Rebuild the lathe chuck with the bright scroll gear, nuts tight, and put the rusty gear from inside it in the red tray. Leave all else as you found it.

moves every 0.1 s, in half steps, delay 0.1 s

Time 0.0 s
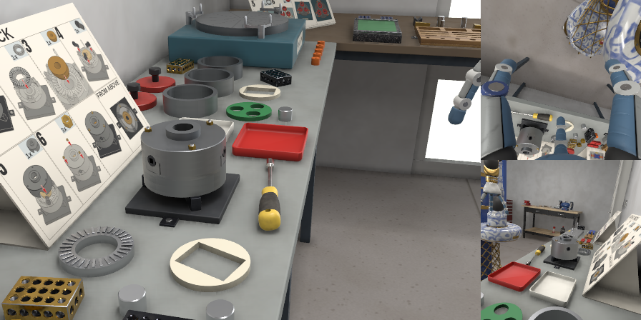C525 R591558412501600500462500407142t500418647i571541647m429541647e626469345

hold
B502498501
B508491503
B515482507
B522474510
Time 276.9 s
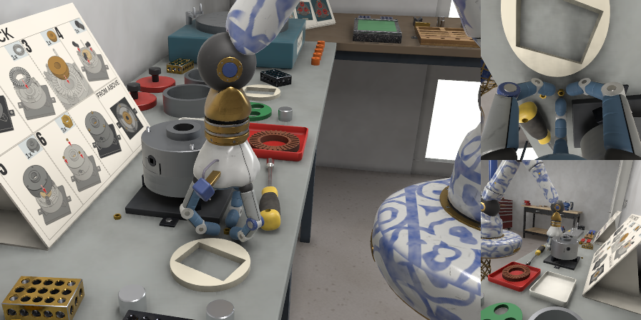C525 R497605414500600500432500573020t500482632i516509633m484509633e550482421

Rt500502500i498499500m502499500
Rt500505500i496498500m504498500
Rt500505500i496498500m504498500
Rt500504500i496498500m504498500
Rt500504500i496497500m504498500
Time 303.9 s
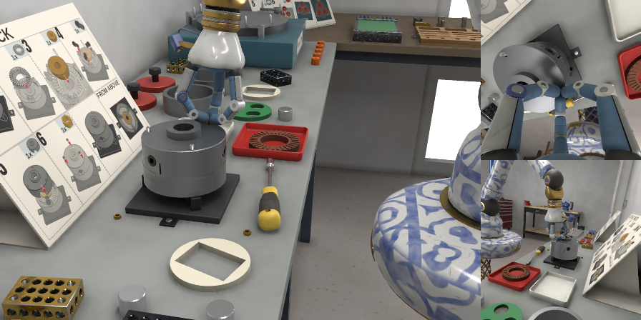C525 R489577452488598487592516536004t500490633i508505632m490505632e558477426

R500500502502492502500t500502499i498499499m502499499
R500500502502478504500t500499500i501500500m499500500
R500498502507442507500t500498500i501501500m499501500
R500498502511408511500t500498500i502501500m498502500
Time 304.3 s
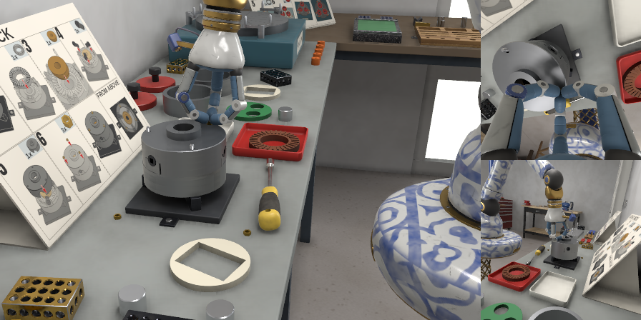C525 R489577453488598487586517549005t500489634i508505632m490505633e558477426

R500498502514394515500t500497500i503502500m498502500
R500498500514390515500t500496500i504502500m497502500
R500500500514390515500t500496499m498501500
R500500500514390515500t500498499m499501500
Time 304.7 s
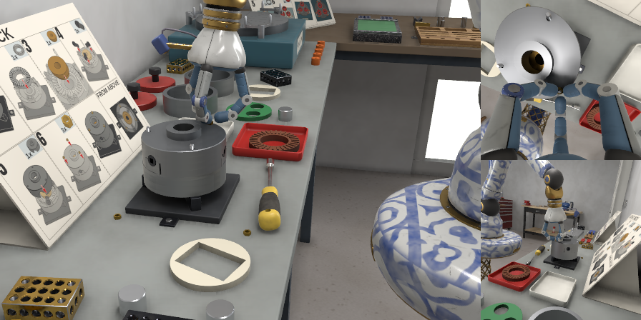C525 R489577453488598487521516597013t500485634i512507632m487507633e560477428

R500500500514390515500
R500500498514390515500
R500500500514390515500
R500500500514390515500
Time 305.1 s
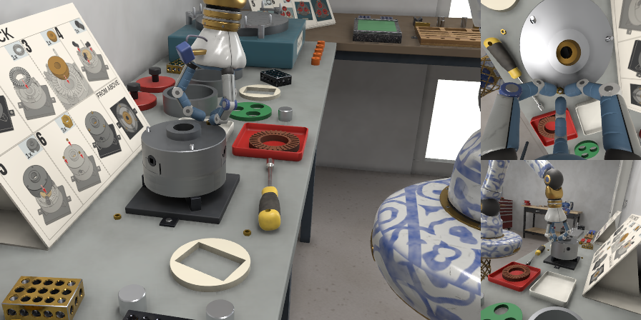C525 R489577453488598487440503580015t500484633i513507632m487507633e561477431

R500500500514390515500t500501500
R500500498514390515500
R500498500514390515500
R500498500514390515500
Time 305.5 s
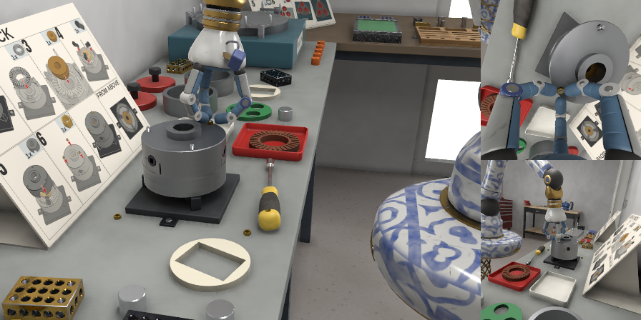C525 R489577453488598487401487497014t500485633i513507633m487507633e563477435

R500500500514390515500
R500500500514392515500
R500500500514392515500
R500498498514390515500
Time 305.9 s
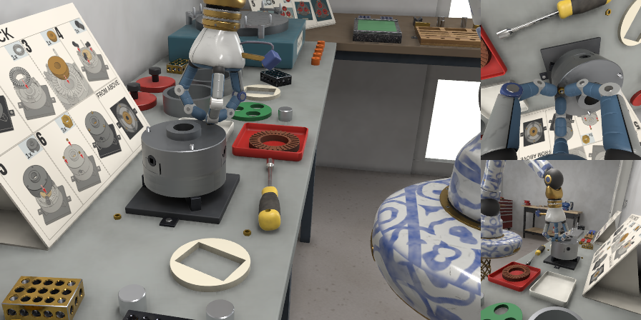C525 R489577453488598486431482430014t500485633i513507633m487507633e563477437

R500498498516390515500
R500500500514390517500
R500500500514390517500
R500500500514392515500t500503500i498499500m503499500
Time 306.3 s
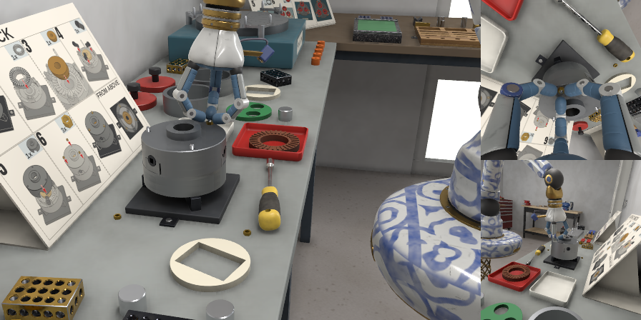C525 R489577453488598486509488401014t500485633i513507633m487507633e565478441

R500502500514392515500t500505500i496498500m505498500
R500502500514398515500t500505500m505497500
R502502500509436509500t500505500i496497500m505497500
R500502500502486502500t500505500i496497500m505497500
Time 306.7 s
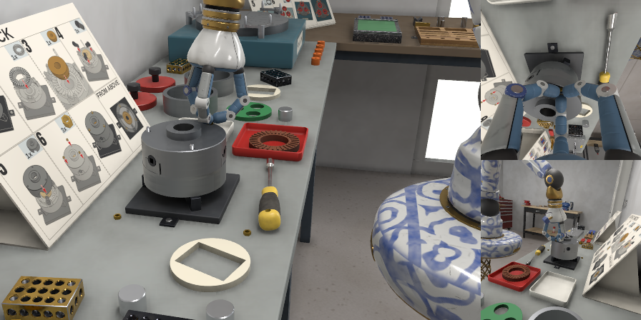C525 R489577453489599487576500435006t500490633i510506633m491506633e566479445

R500502500493544495500t500500499i499500500m501499499
R500502500489590489500t500506495i492495493m510494492
R500504500486608485500t500512490i484490485m517490483
R500502500484610483500t500517486i479487478m522487476
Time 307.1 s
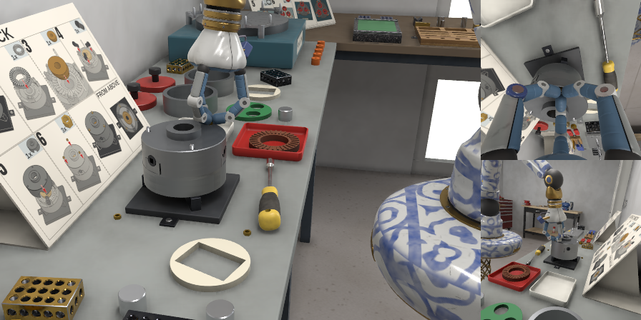C525 R489577453488598487544494410004t500491633i509506633m491505634e566478443

R500502500484610483500m523487477
R500502500486610483500t500516487
R498502500486610483500
R498502500486610485500
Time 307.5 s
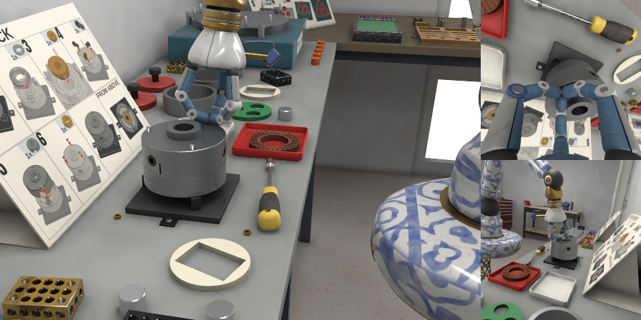C525 R489577453488598487461483409004t500491632i509506633m491506634e564478439

R498502500486610485500
R498502500486610483500
R498502500484608483500
R498502502484608485500
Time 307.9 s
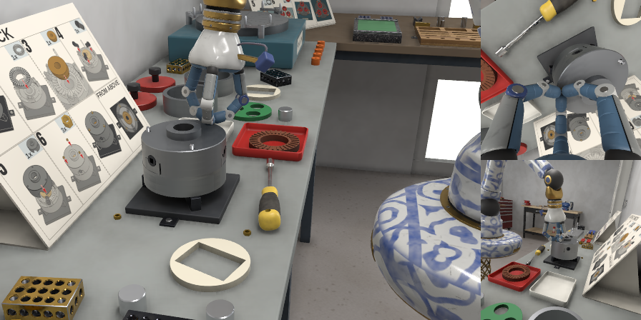C525 R489577453489598487406485471004t500491632i509505634m491505633e563477436

R498502502486610485500i478487476m522487478
R498502502486610485500
R498502502486610485500
R498502502486610485500i477488476m521487480
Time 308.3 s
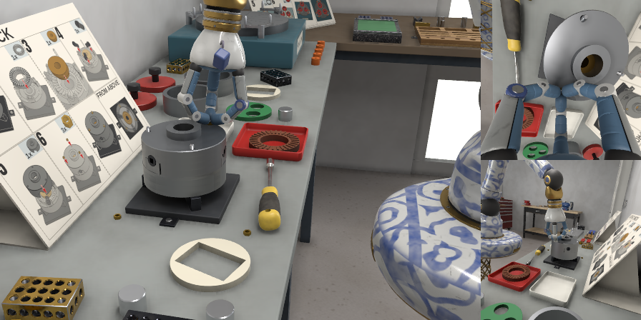C525 R489577452488598487415497552004t500491633i510505634m492505633e561477433

R498502502486610485500
R498502502486608485500e496500496
R498502502487596487500
R498502504489584489500
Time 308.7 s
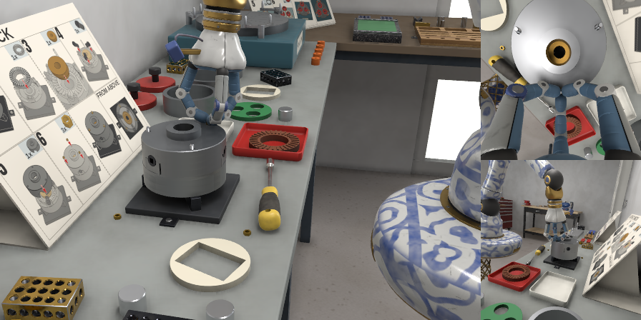C525 R489577452488598487480511597004t500490634i510505633m492505633e560477430

R498502502491576491500
R498502502491570491500
R498502504493562493500
R498502504493556493500
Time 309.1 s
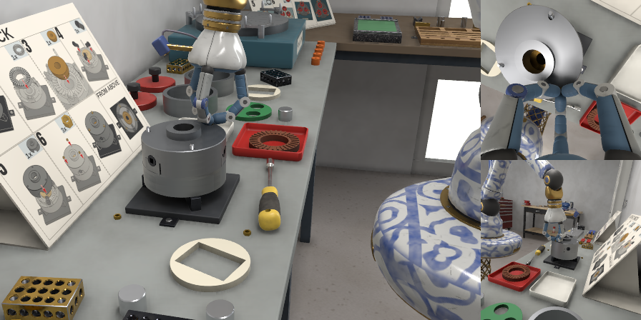C525 R489577452488598486536517592004t500490634i510504633m492504633e560477429

R498502504493550495500
R498502504495542494500t500518485m521489481
R498502504497534494500
R498502504498528496500
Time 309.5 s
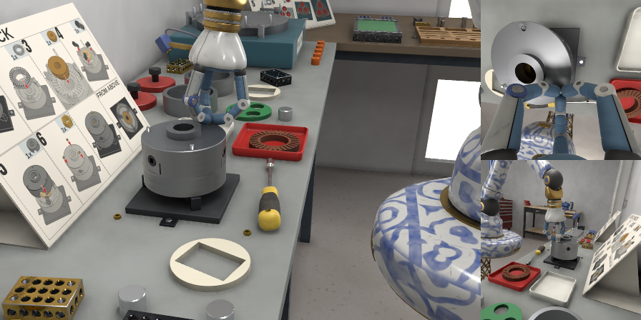C525 R489577452488598487566518573004t500490634i510504633m492504633e559477427

R498502504498516498500
hold
R498502504500502500500
hold
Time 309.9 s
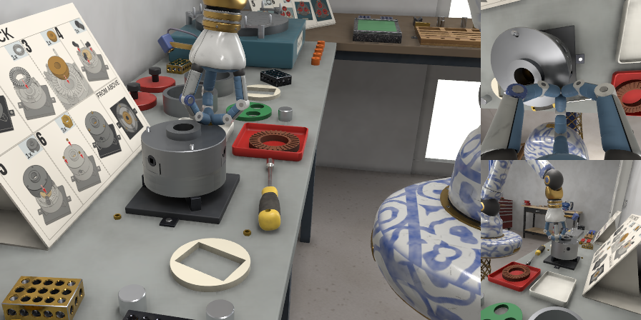C525 R489577452488598487573518566004t500490634i509504633m491504633e559477427

hold
R498502504498516498500
R498502504496532496500
R498502504495536494500t500518483i477489477
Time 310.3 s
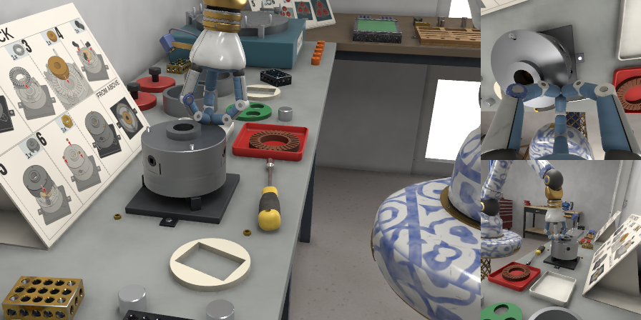C525 R489577452488598487579518559004t500490634i509504633m491504633e559477426

R498502504496532496500
R498502504498518498500
hold
hold
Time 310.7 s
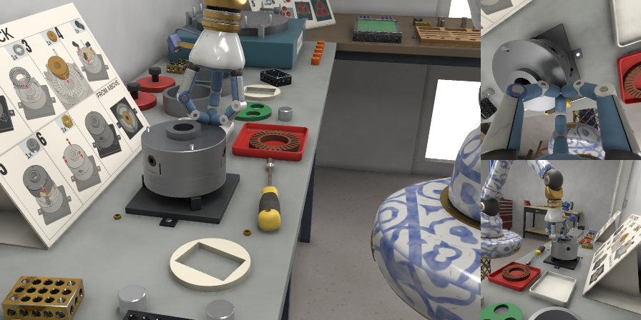C525 R489577452488598486588517544004t500490634i509504633m491505633e558477426

R498500504500502500500
Rt500514488i482492484m516491486
R498498504t500505496i493497495m506497496
Rt500499500i501500500m499500500
Rt500498500i501501500m499501500
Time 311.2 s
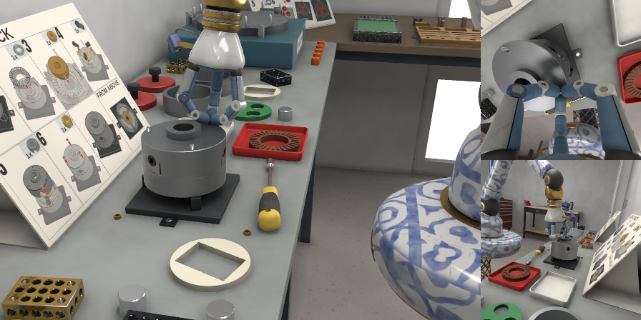C525 R489577452488598486589517543004t500490634i509504633m491505633e558477426

Rt500497500i503501500m499501500
Rt500497500i503502500m498501499
R500500500t500494499i505503500m496503499
Rm495503499
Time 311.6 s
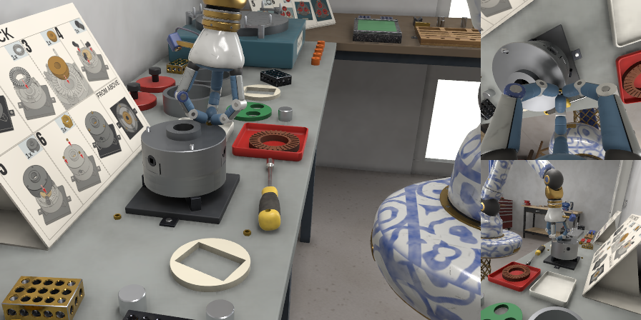C525 R489577453488598487589517543009t500487634i511505632m489506633e558477426

Rm497502500
Rt500499500i501501500
Ri500501500
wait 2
R500488500
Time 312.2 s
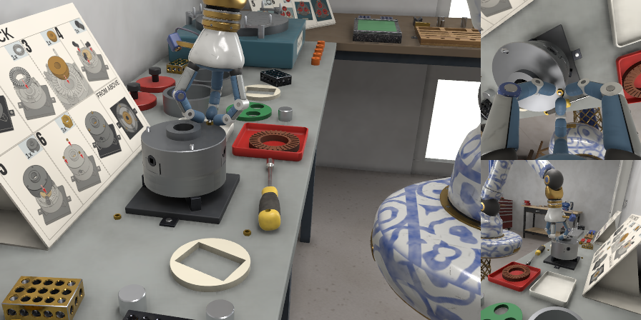C525 R489577453488598487589517543018t500482633i515508633m485508633e558477426

R498474498502494500500i501501500m499501500
R489462489506470501500
R474458477511442505500
R452472461513424505500
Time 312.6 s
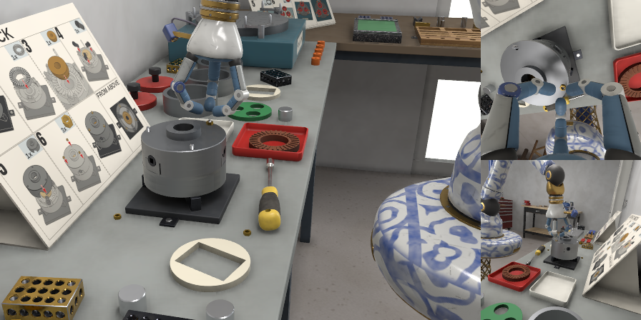C525 R488572452489599488584516552019t500482633i515509633m485509633e560476425

R436488446512418503500
R427500437510418503500
R427502435511420505500
R427502437511422505500
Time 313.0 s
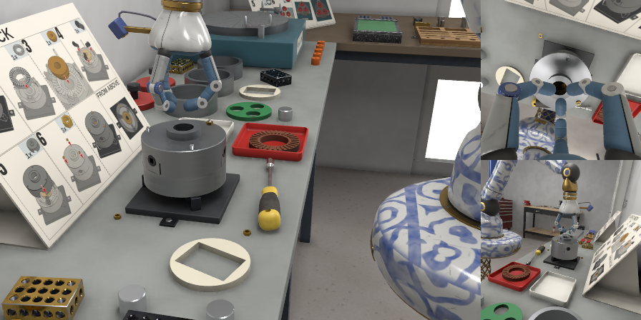C525 R475568441493599491538511592020t500482633i515509633m484509633e553480424

R428504439510420503500
R434518444508416501500
R445536451508412501500
R465562469508412501500
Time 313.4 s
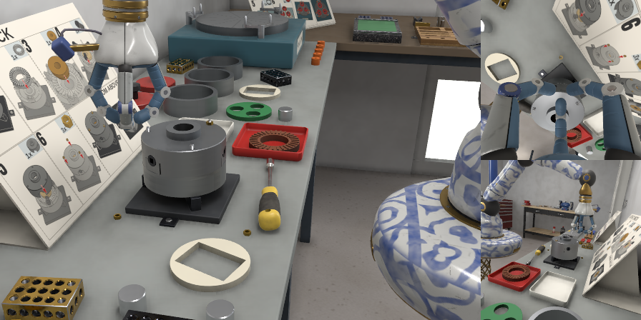C525 R460570428496600494476504597020t500482633i515509633m484509633e540488422

R487582487506414501500
R498588496506422501500
R500582498506430499500
R500560500504448500500
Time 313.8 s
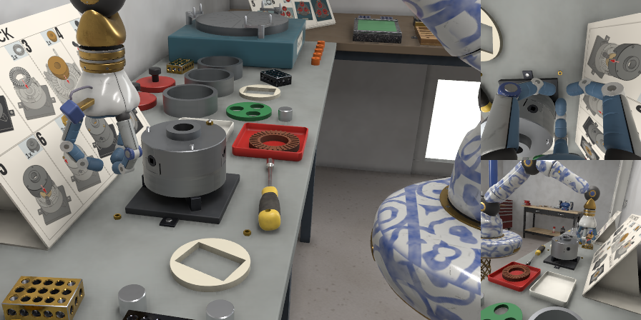C525 R455586424499600498422500563020t500482633i515509633m484509633e531496423

R502540502502466500500
R502520500500482500500
hold
hold
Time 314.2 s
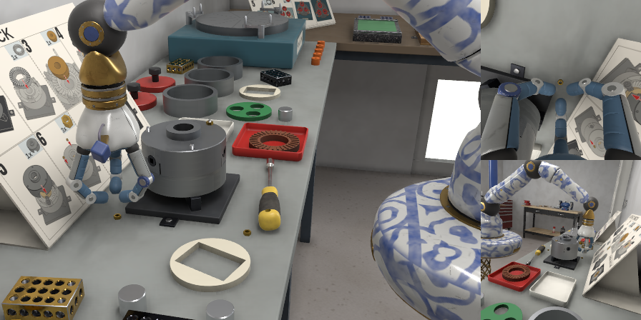C525 R455596424500600500407500537020t500482633i515509633m484509633e528500424

hold
hold
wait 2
R502520502502492500500
R502540502502484500500
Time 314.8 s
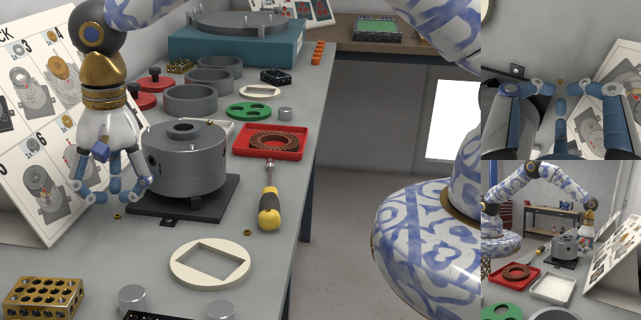C525 R455597424500600500407500537020t500482633i515509633m484509633e528500424

R502540500500488500500
R502530502
R500514502
hold
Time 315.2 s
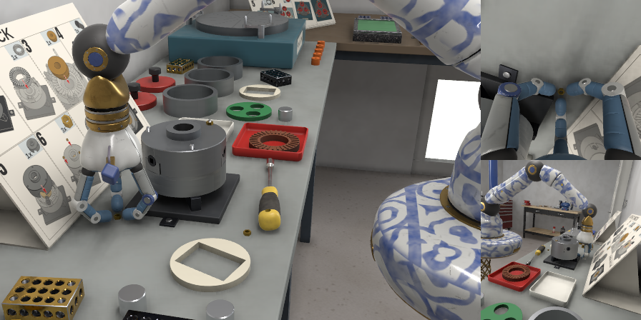C525 R455605424500600500405500530020t500482633i515509633m484509633e526503425

R500500500
Rt500503500i498498500m503498500
Rt500506500i496497500m505497500
hold
Rt500505500i496498500m505497500
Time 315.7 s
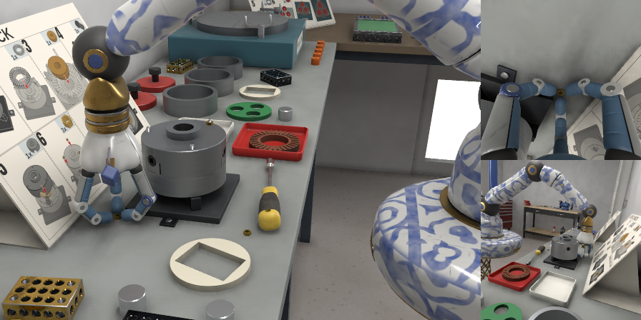C525 R455605424500600500405500530015t500485633i514508633m487508633e526503425

Rt500505500i495498500m505497500
Rt500505500i496498500m505497500
Rt500501499i499500499m501499499
Rt500502497i497498497m504498496
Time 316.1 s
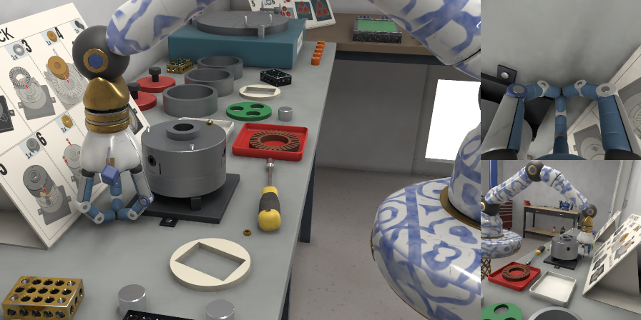C525 R455604424500600500405500530005t500491634i510506633m491505634e526503425

Rt500503497i495497496m505497495
hold
Ri494497496m505497496
Rt500504497m506497495
Rt500505497i493496495m507496495
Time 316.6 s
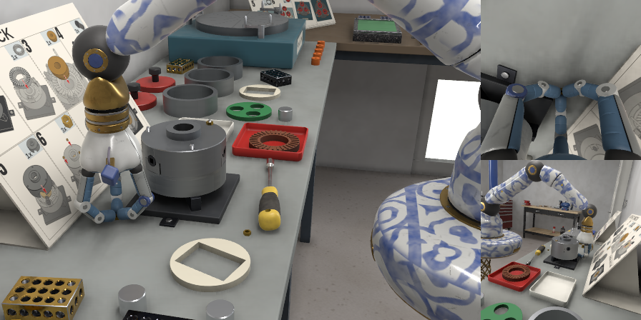C525 R455605424500600500405500530005t500491633i510506633m492505633e526503425

R500498500
R500492500
R500482500
R500458500
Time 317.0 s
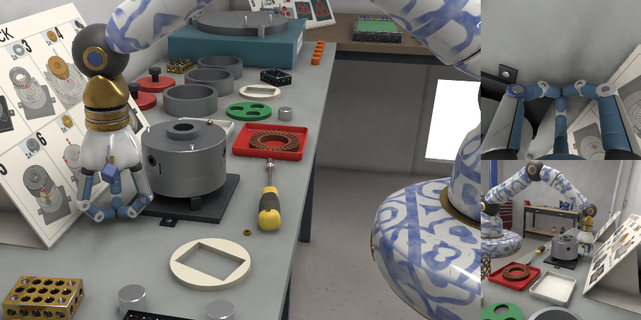C525 R455603424500600500405500530005t500491633i510506633m492505633e526503425

R500432500
R500412500
R502400500
R512398501
